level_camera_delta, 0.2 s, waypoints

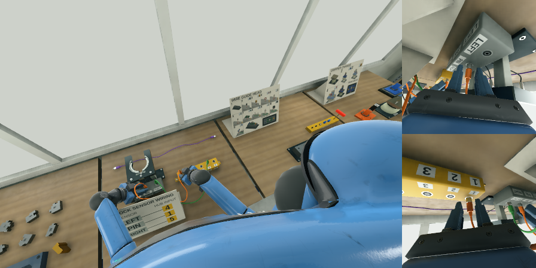R -109 819 305, -53 76 38, -57 1 -82, 30. L -323 820 221, 44 78 44, -71 1 70, 30. Base. Camera 1739, 0 81 59, 100 0 0

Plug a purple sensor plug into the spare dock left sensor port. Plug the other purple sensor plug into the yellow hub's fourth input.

R506497496 L485498494 B500500500
